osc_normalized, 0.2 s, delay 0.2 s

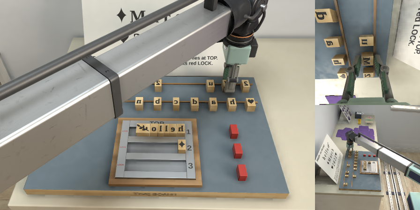R 715 712 51, 0 0 -100, -1 100 0, 33. Camera 551 103 584, -3 70 -72, 100 4 -1

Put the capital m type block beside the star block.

[0.001, 0.000, 0.073, 0.000, 0.000, 0.000, 0.62]
